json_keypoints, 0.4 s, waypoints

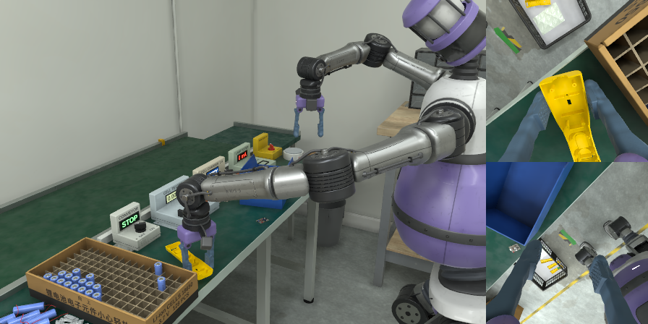R 471 35 256, 2 -4 -100, -86 -51 0, 64. L 526 590 39, 0 0 -100, 39 92 0, 43. Camera -46 1327 664, 48 -80 -35, -86 -51 -1
{"right": {"points": [468.7, 40.4, 375.4, 507.3, 56.7, 255.4, 435.2, 13.7, 255.7]}, "left": {"points": [525.7, 589.6, 158.6, 538.6, 618.8, 38.7, 513.8, 560.6, 38.5]}}

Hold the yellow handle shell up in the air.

{"right": {"points": [483.9, 38.3, 374.3, 525.9, 31.8, 254.5, 442.1, 26.8, 254.7]}, "left": {"points": [524.1, 545.1, 228.6, 535.7, 569.1, 108.6, 512.4, 520.6, 108.7]}}
